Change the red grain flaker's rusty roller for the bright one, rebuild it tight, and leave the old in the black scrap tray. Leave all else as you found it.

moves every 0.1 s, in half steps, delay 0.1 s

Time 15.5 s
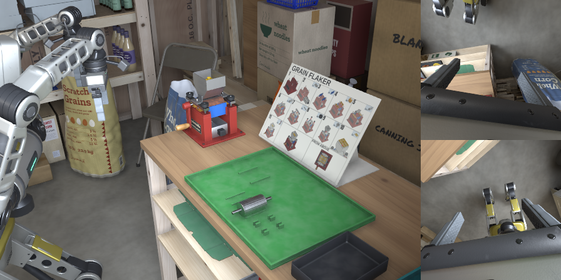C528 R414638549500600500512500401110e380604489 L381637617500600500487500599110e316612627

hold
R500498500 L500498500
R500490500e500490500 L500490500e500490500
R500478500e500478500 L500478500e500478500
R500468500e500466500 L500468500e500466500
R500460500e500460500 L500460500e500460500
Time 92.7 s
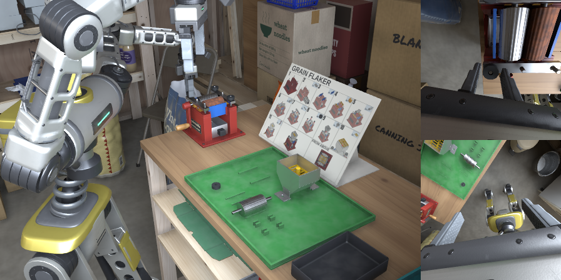C528 R487583489500600500482500402110e437549442 L472668648501600500517500401038e408599618

L500500500500620500500e498512502
L502500500500620500500
L500500500502620500500
L500500500500620500500e498512502
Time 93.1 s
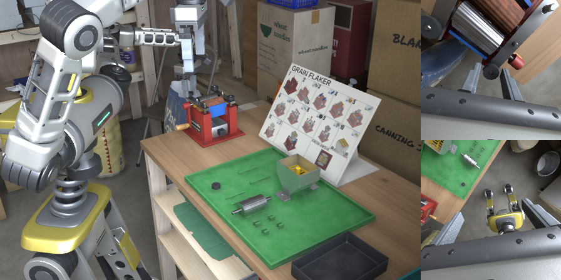C528 R487583489500600500482500402110e437549442 L472668648500600500434500425038e408601619

L498500500500620500500
L500500500500620500500
L500500500500620500500e500510502
L500500500500620500500
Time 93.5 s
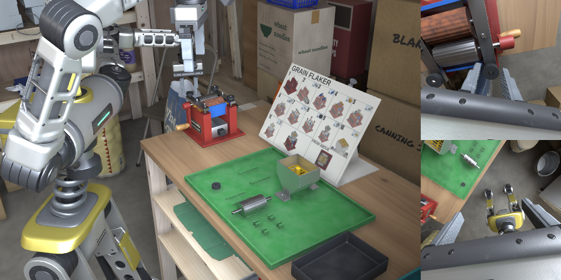C528 R487583489500600500482500402110e436549442 L472668648500600500400500503038e407602619

L500500500500620500500
L500500500502594500500
L500500500502546500500
L500500500500512502500
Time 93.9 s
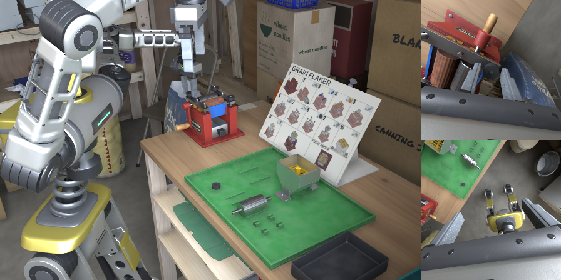C528 R487583489500600500482500402110e437549442 L472668648501600500434500575038e407604619

hold
hold
L500500500500500500462
hold
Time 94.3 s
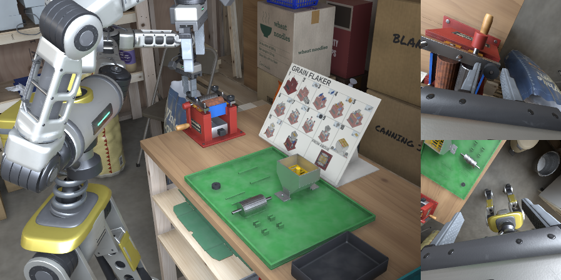C528 R487583489500600500482500402110e437549442 L472668648500600500438500578038e407604619

hold
hold
L500500500500472498500e498504500
L500500500500426498500
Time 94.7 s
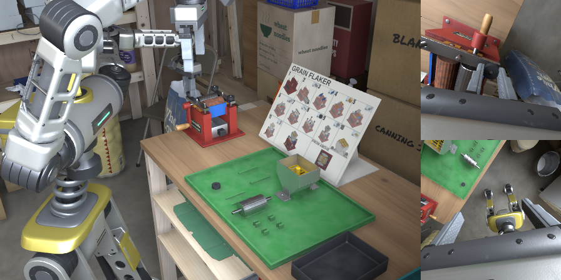C528 R487583489500600500482500402110e436549442 L472668648500600500437500577026e407604619

L500500500500394500500e500498500
L500500500500382498500
L502500500500380498500
L502500500500380498500e500492498
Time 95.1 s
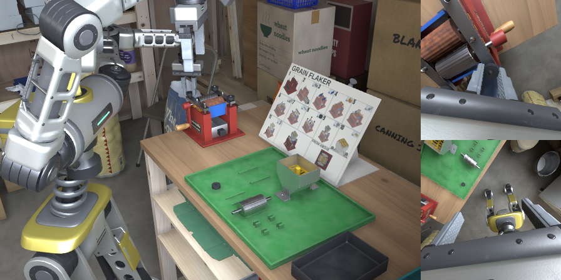C528 R487583489500600500482500402110e436548442 L472668648500600500401500511026e407603619

L502500500500380498500
L502500500500380498500e498496498
L502500500500380500500
L502500500500380500500
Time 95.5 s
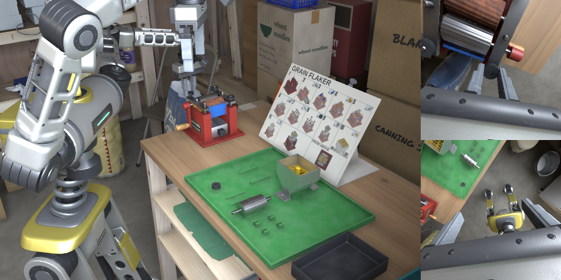C528 R487583489500600500482500402110e436549442 L472668648500600500428500430026e408601619

L502500500502380498500
L502500500500380498500e500492498
L502500500500380500500
L502500500500380500500
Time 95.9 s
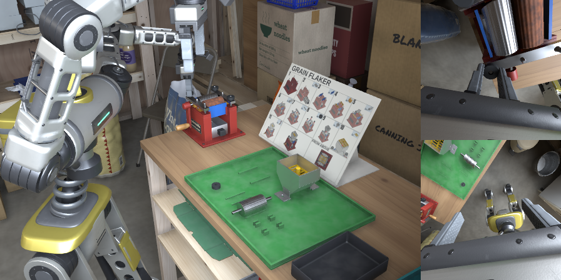C528 R487583489500600500482500402110e436549442 L472668648500600500508500400026e408599618

L502500500500380498500e500492498
L502500500500380500500
L502500500500380500500
L502500500500380500500e504488497
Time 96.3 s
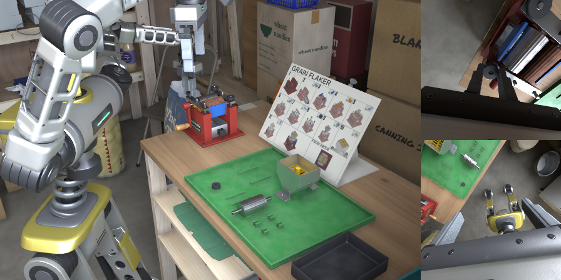C528 R487583489500600500482500402110e436549442 L472668648500600500582500443026e409597618

L502500502500380500500
L502500502500380500500
L500500502500380500500e506486497
L500500500500380500500
